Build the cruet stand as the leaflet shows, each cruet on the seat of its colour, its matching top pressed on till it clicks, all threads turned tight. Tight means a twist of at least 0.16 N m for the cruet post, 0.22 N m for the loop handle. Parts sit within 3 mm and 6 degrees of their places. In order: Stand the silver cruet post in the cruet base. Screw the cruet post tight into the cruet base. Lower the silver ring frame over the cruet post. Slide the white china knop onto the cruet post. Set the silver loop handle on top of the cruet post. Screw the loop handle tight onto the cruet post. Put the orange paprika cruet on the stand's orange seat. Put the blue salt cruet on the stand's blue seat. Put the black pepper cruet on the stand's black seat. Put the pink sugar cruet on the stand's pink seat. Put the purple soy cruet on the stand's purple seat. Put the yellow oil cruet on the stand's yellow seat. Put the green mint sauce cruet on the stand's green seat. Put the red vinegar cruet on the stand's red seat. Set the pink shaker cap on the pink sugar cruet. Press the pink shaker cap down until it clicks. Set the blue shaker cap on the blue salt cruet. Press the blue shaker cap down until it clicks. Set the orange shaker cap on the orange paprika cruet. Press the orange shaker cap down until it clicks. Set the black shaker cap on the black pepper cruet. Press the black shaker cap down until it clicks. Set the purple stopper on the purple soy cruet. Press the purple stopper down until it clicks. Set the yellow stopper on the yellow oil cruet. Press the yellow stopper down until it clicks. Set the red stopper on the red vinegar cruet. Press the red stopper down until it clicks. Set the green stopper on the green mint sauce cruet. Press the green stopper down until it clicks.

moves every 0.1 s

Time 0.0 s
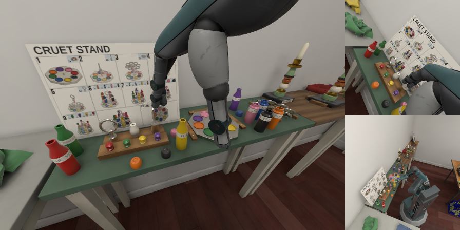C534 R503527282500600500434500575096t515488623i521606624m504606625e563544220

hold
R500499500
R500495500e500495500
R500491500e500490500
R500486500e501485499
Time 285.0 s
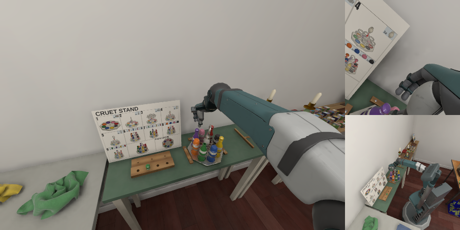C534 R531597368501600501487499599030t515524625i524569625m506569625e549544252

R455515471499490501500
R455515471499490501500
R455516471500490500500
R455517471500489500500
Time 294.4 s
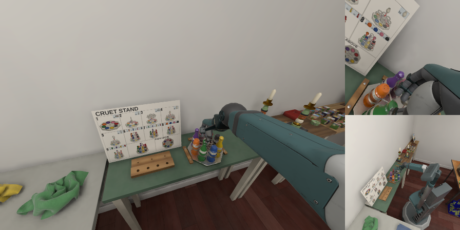C534 R540605349500600500493500600021t515530625i524566625m507565625e551542233

Rt500505500i500496500m500495500
Rt500504500m500495500
Rt500504500i500496500m500495500
Rt500505500i500496500m500495500
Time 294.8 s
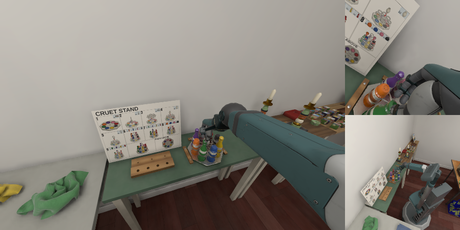C534 R540605349500600500493500600011t516535625i524561625m507559625e551542233

Rt500505500i500496500m500495500
Rt500505500i500496500m500495500
Rt500505500i500496500m500495500
Ri500496500m500496500
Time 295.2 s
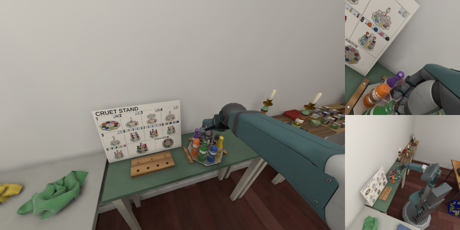C534 R540605349500600500493500600001t516540625i524557625m507554625e551542233

R500502500i500496500
R500505500t499502500i500496500
R500508500t500502499i499500500m499498499
R500510500t500507497i499499499m499496498
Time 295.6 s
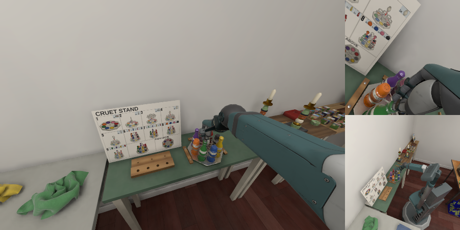C534 R540607350500600500493500600000t515541625i524553625m507551625e551542233

R500513500t500508497i499498499
R500517500
R500520500m500498500
R500523500
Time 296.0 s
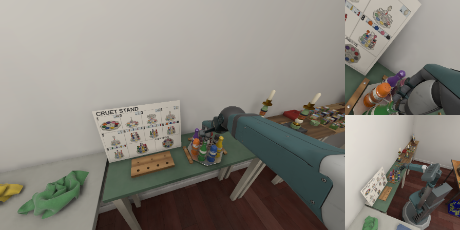C534 R540608350500600502493498600000t515542624i523552625m506549623e551542234

hold
hold
hold
R499516501
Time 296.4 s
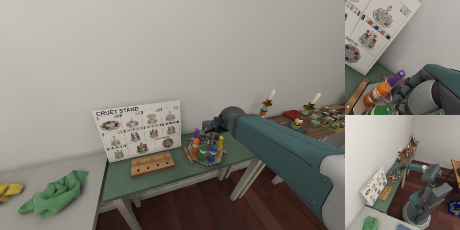C534 R540608350500600502493498600000t515542624i523552625m506550623e551542235

R499507501
R499499501
R500492500
R499492500
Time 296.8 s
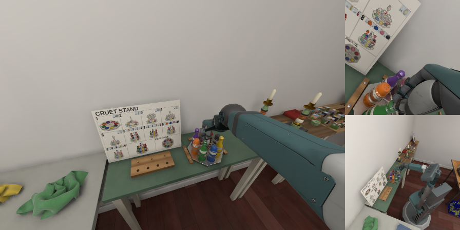C534 R540606349500600500493500600000t515543624i523552625m506550625e551542233

hold
R499499500
hold
R500498500i500499499
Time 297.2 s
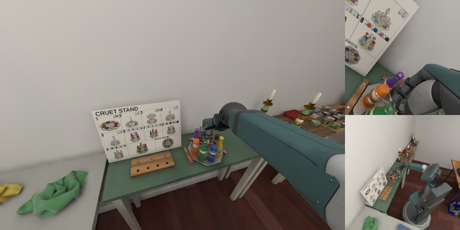C534 R540605349500600500493500600000t515543624i523552625m506550625e551542233

R500491500t500498500i501505501m500505501
R500482500t500483501i501517501m501519501
R500470500t500473501i502522501m501526501
R501461501t500475500i500521500m500523500
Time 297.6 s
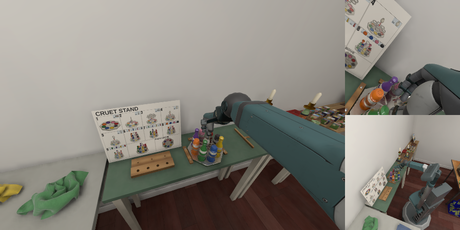C534 R540595350500600500493500600030t515525625i525570626m507570626e551542233

R505455502500501500500
R509453503500502500500
R513459503500503500500m500502500
R515469503500504500500
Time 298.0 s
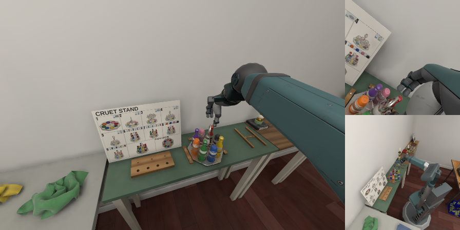C534 R543578351500600500496500600049t515515624i524579626m507579626e551542234

R516482502500504500500t500499500
R514493502500503500500
R509498501500502500500
hold
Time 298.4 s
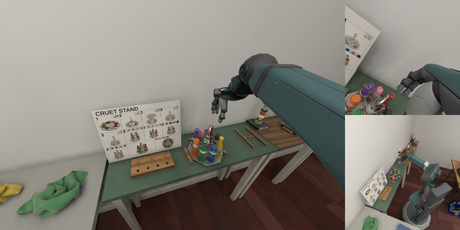C534 R549573351500600500501500600050t515514624i524579626m507579626e551542236

hold
hold
hold
hold
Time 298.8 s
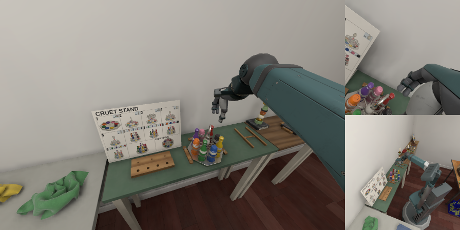C534 R549573351500600500501500600050t515514624i524579626m507579626e551542236

hold
hold
hold
hold
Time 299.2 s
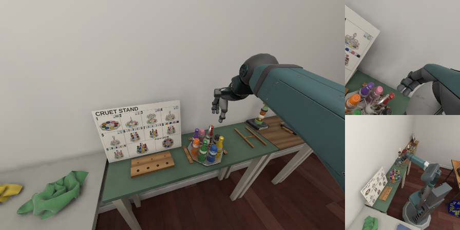C534 R549573351500600500501500600050t515514624i524579626m507579626e551542236

done
